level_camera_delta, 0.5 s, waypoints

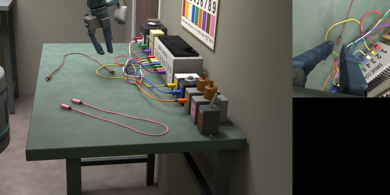R -130 423 1583, 22 97 12, 84 -25 48, 22. Base. Camera 520, 1 36 93, 100 -4 0

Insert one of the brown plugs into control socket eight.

R514585516496505499500 B500500500
